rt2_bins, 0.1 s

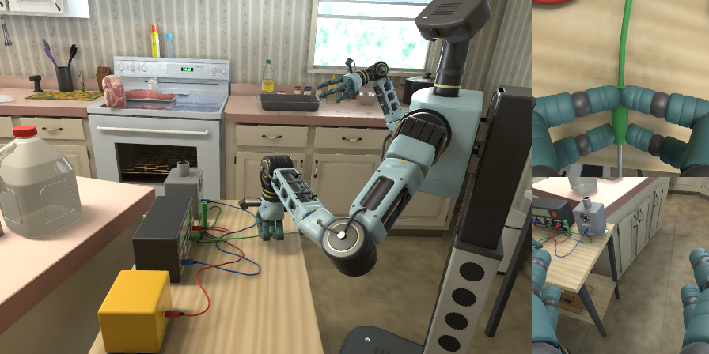R 465 -270 343, 60 72 -36, 76 -65 -4, 112, tips 19 -66 131, 19 66 131, -19 66 131, -19 -66 131. L 405 281 13, 8 1 -100, 67 -74 5, 0, tips 19 7 106, 19 -8 106, -19 -11 108, -19 11 108. Base. Camera -5 1040 567, 45 -81 -39, -87 -50 4

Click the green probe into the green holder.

0 128 128 128 128 128 128 0 128 128 128 128 128 128 128 128 128 128 128 128 128 127 130 127 126 128 254 128 128 128 128 128 128 128 128 128 128 128 128 128 128 128
